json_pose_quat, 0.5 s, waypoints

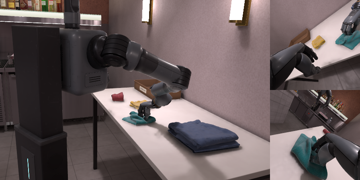R 558 8 833, 5 26 -96, 20 94 27, 19, tips 17 29 124, 25 65 125, 6 65 124, -14 66 121. L 492 309 991, 0 0 -100, -97 25 0, 26, tips 17 -26 124, 25 -68 125, 6 -68 125, -14 -68 121. Base. Camera -557 -853 1367, 74 62 -25, 65 -76 4
{"right": {"position": [0.558, 0.008, 0.833], "rotation": [0.009, 0.102, 0.986, 0.135], "gripper": 0.019, "thumb": [0.017, 0.029, 0.124], "index": [0.025, 0.065, 0.125], "middle": [0.006, 0.065, 0.124], "ring": [-0.014, 0.066, 0.121]}, "left": {"position": [0.492, 0.309, 0.991], "rotation": [0.000, -0.613, 0.790, 0.002], "gripper": 0.026, "thumb": [0.017, -0.026, 0.124], "index": [0.025, -0.068, 0.125], "middle": [0.006, -0.068, 0.125], "ring": [-0.014, -0.068, 0.121]}, "base": [0.000, 0.000, 0.000]}

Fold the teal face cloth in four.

{"right": {"position": [0.557, 0.007, 0.830], "rotation": [0.012, 0.102, 0.986, 0.130], "gripper": 0.001, "thumb": [0.018, 0.045, 0.119], "index": [0.024, 0.055, 0.122], "middle": [0.006, 0.061, 0.123], "ring": [-0.013, 0.059, 0.121]}, "left": {"position": [0.492, 0.308, 0.992], "gripper": 0.025}}
